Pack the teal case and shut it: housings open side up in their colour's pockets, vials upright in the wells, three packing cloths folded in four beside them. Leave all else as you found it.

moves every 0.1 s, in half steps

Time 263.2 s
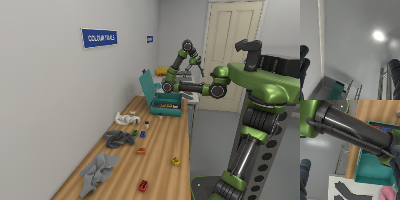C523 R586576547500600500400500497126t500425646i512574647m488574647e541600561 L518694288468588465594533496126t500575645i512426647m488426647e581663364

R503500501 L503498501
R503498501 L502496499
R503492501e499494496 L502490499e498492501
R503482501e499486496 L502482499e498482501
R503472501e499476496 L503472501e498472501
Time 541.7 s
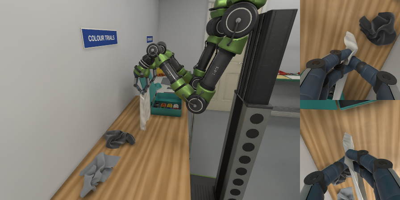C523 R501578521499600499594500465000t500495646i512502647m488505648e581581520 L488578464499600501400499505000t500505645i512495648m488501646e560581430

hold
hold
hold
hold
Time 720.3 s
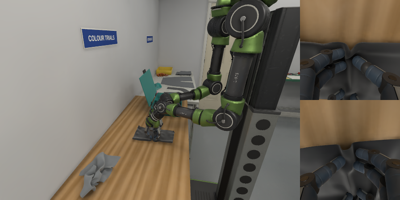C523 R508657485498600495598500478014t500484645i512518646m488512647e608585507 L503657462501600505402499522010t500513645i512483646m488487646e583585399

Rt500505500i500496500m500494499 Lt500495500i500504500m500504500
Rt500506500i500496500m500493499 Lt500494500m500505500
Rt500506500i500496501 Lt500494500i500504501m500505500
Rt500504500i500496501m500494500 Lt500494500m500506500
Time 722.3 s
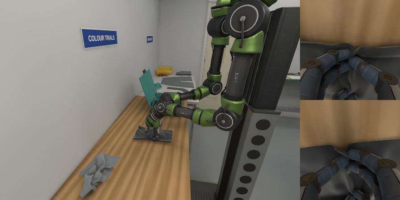C523 R508657485498600494598500478000t500488645i512505645m488503647e608585507 L503656462500600505402499522000t500506645i512493646m488495647e584585398

R500466500 L501468497
R502458499 L501460497t500480489
R504458499 L502458499
R504464499 L502464499
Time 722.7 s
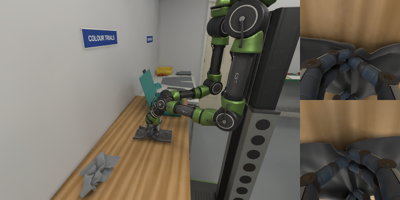C523 R508651485498600494598500478000t500488645i512505645m488504647e609585507 L503651461501600505402499522000t500506645i512493646m488495647e585585398

R502472499 L502472499
R502484499 L502484499
hold
hold
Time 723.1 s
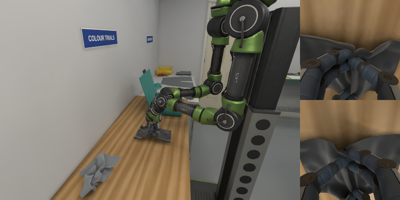C523 R508647485498600495598500478000t500488645i512505645m488504647e609585507 L503647461501600505402499522000t500506645i512493646m488495647e585585398

L502498499
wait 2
R502488499 L502488499
R502476499 L502476499
R502458499 L502458499
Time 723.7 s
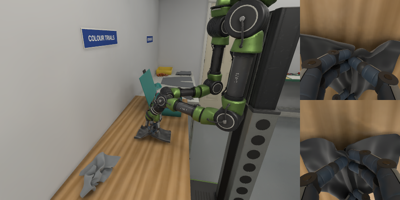C523 R508646485498600495598500478000t500488645i512505645m488504647e609585507 L503646461501600505402499522000t500506645i512493646m488495647e585585398

R502446499 L502448499
R502440499 L502440499
R502438499 L502440499
R502440499 L502440499
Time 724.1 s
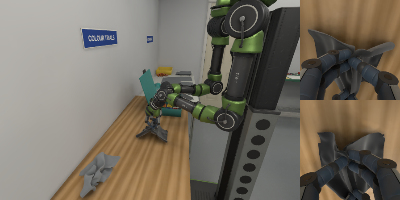C523 R508637485498600495598500478000t500488645i512505645m488504647e610585507 L503637461500600505402499522000t500506645i512493646m488495647e585585397

R502440499 L502440499
R503442501 L502442499
R503442501 L502442499
R504444501 L502444499
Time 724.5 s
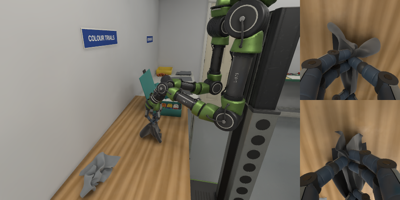C523 R508626485498600495598501478000t500488645i512505645m488504647e609585507 L503626461501600505402499522000t500506645i512493645m488495647e584585398

R506444498 L504444499
R511444496 L511444496
R517442495 L520442496
R527444493 L527444493
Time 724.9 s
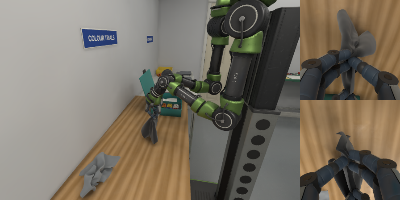C523 R509618485498600494598501478000t500488645i512505645m488504647e608585507 L504618461500600505402499522000t500506645i512493645m488495647e583585399

R537446492 L536446493
R543454490 L541454491
R546460492 L543460490
R548470491 L545470490499500498500
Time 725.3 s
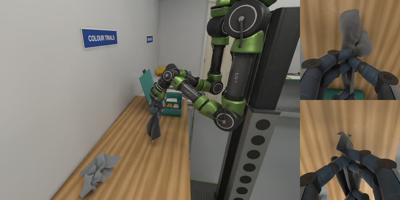C523 R516608483498600495598501478000t500488645i512505645m488504647e610585508 L511608460500600505402499522000t500506645i512493645m488495647e585585397

R547476489 L547476489
R551482488 L551480488
R553484487 L555484487
R559486487 L558486486
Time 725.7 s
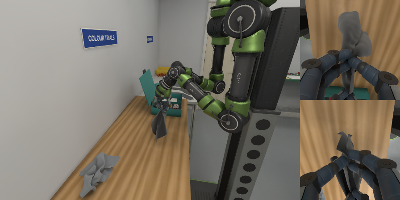C523 R523605482498600495598501478000t500488645i512505645m488504647e615585510 L518605458501600505402500522000t500506645i512493645m488495647e588585393

R561488487 L561490487
R555492489 L553492487
R544496492 L543496490
R526498496 L527498493
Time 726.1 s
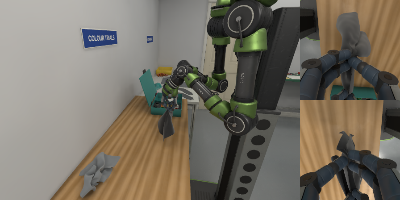C523 R533603480498600495598501478000t500488645i512505645m488504647e621584514 L528603456501600505402500522000t500506645i512493645m488495647e592584387

hold
R504500499
hold
hold
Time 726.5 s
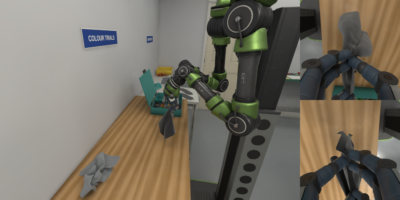C523 R535603479498600495598500478000t500488645i512505645m488504647e622584515 L529603455501600505402500522000t500506645i512493645m488495647e593584386

L502498499
hold
hold
hold
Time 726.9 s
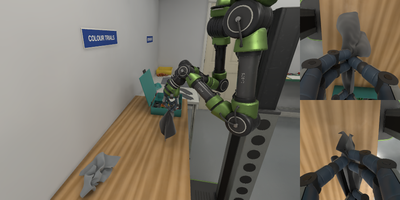C523 R535603479498600495598500478000t500488645i512505645m488504647e622584515 L529603455501600505402500522000t500506645i512493645m488495647e593584386

hold
hold
hold
hold
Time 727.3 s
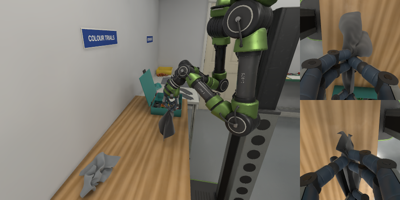C523 R535603479498600495598500478000t500488645i512505645m488504647e622584515 L529603455501600505402500522000t500506645i512493645m488495647e593584386

hold
hold
hold
hold
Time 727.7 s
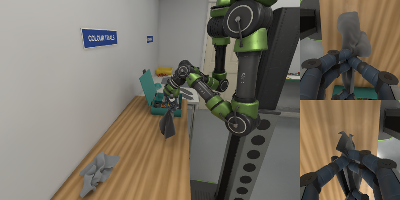C523 R535603479498600495598500478000t500488645i512505645m488504647e622584515 L529603456501600505402500522000t500506645i512493645m488495647e593584386

Li500513494m500518491
Lt500488493i500507496m500511494
Lt500502498i500496499m500497498
Lt500513500i500489501m500488499
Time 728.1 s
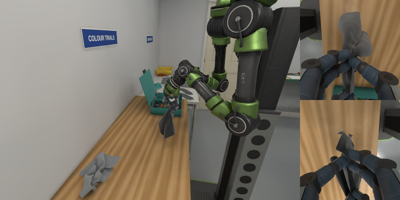C523 R535603479498600495598500478000t500488645i512505645m488504647e622584515 L529603456501600505402500522000t500506644i512493645m488494647e593584386

Lt500515501i500488501m500486499
Lt500514502i500490502
Rm500481490 Lt500506501i500495501m500494501
Lt500501501
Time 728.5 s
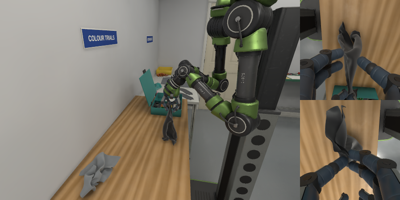C523 R535603479498600495598500478000t500488645i512505645m488504648e622584515 L529603455501600505402500522022t500520645i512482646m488481646e593584386

Lt500499500
hold
hold
hold
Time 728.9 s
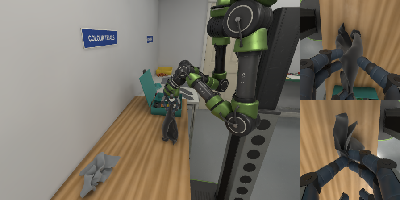C523 R535603479498600495598500478000t500488645i512505645m488504648e622584515 L529603455501600505402500522022t500520645i512481647m488480647e593584386

hold
hold
hold
hold
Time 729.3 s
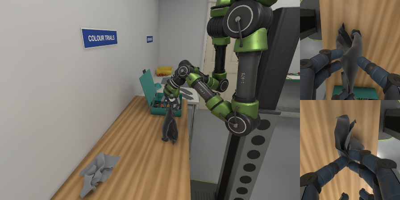C523 R535603479498600495598500478000t500488645i512505645m488504648e622584515 L529603455501600505402500522022t500520645i512481647m488480647e593584386

L499488490500494500500
R500496500500502500500 L497474478500488500500
R488488502502506499500 L492458463500478500500
R472474505504512499500 L489452451503472501500
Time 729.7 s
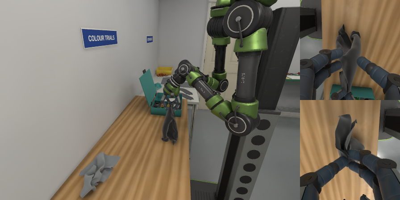C523 R534603480498600495597500477000t500488645i512505645m488504648e621584514 L529600453501600505401500516022t500520645i512481647m488480647e593584387

R450456508508522498500 L482462445507468502500
R433444509508530498500 L480478443512470505500
R432442509505534503500 L477494447515470508500
R440446509501534508500 L477500447516472510500
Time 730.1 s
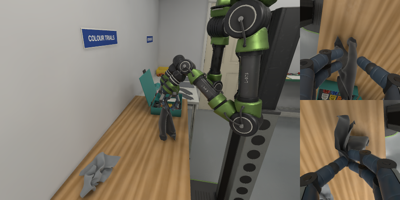C523 R524595481499600498593500463000t500488645i512505645m488504648e607585507 L525595443498599511400498498022t500520645i512481647m488480647e597583385

R450452508495534512500 L477502448516470510500
R458456507492534515500 L478500450516470510500
R462460506491534518500 L478502452516470510500
R462462506491532518500 L477502453516470510500
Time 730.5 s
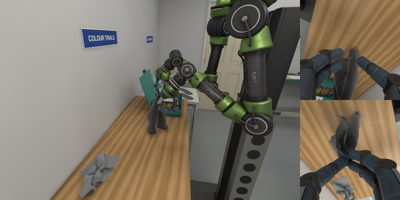C523 R516587482490599496583506445000t500488645i512505645m488504648e598585503 L520595435490597520402494480022t500520645i512481647m488480647e606581382

R462462506491532518500 L478504457516470510500
R462460506491532518500 L480504462516472510500
R461460504491534518500 L481504474518474511500
R461460504491534518500 L484504488521478512500
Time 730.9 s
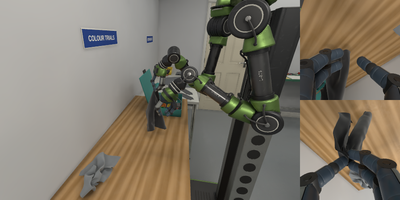C523 R508581483479598493570510429000t500488645i512505645m488504648e592584500 L516596428481594527408492463022t500520645i512481647m488480647e613579383

R461464504491534518500 L489506504525480513500
R464466505491532518500 L490508516527482512500
R468470504488532516500 L493510523528484514500
R472474503485530518500 L492510528528484514500
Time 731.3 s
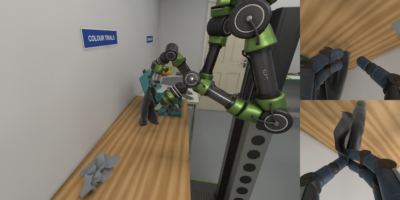C523 R502575484469595493556512418000t500488645i512505645m488504648e587583498 L514597430472588537412492453022t500520645i512481647m488480647e619576381

R475482502482530516500 L493510530528484514500
R477486499480528517500 L493510530530484514500
R479488500480528517500 L493510530529484512500
R481490500480528517500 L493510530530484514500
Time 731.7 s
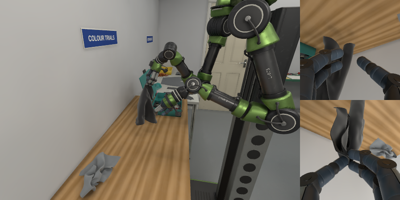C523 R497572484459590489539507408000t500488645i512505646m488504648e585582497 L512599435461579548418494443022t500520645i512481647m488480647e622574377

R481490500480530517500 L493510530528484514500
R481492500480530517500 L493510530527486512500
R480490498480528517500 L494508527523488512500
R480492498480528515500 L496506520518490509500
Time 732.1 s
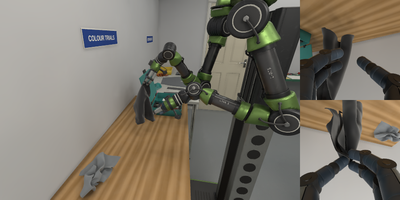C523 R493571484448584487522499403000t500489645i512505646m488504648e584582497 L510600440451567556424498435022t500520645i512481647m488480647e622573373

R480490498480528515500 L500504513510494505500
R481490500480528515500
R483492499481524514500
R487494500487518511500
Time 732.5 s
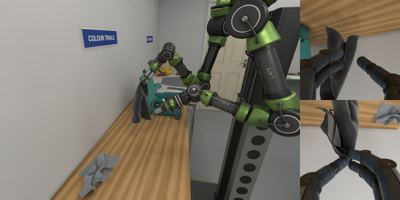C523 R489569483438578487507489401000t500489644i512505646m488504648e583582497 L509601442447562558426500433022t500520645i512481647m488480647e621573371

R494496500492510507500
hold
hold
hold
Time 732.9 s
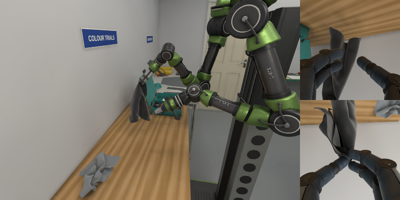C523 R487568483435575487501484401000t500489644i512505646m488504648e583582497 L509601442447562558426500433022t500520645i512481647m488480647e621573371

hold
hold
hold
hold
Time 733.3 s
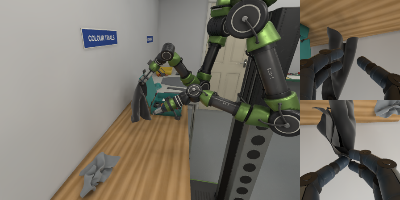C523 R487568483435574487501484401000t500489644i512505646m488504648e583582497 L509601442447562558426500433022t500520645i512481647m488480647e621573371

hold
hold
hold
hold
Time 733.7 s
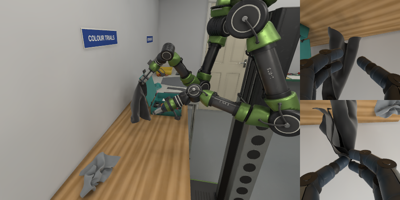C523 R487568483435575487501484401000t500489644i512505646m488504648e583582497 L509601442447562558426500433022t500520645i512481647m488480647e621573371

hold
hold
hold
hold
